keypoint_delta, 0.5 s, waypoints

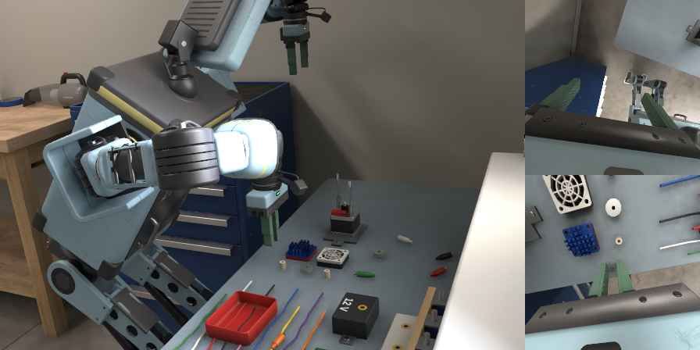R -27 539 1131, 0 100 0, -43 0 -90, 16. L 83 257 1657, 0 100 0, -33 0 -94, 110. Base. Camera 599, -3 33 94, 100 9 0

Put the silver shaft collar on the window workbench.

R495546497497499495501499504 L500500500 B500500500
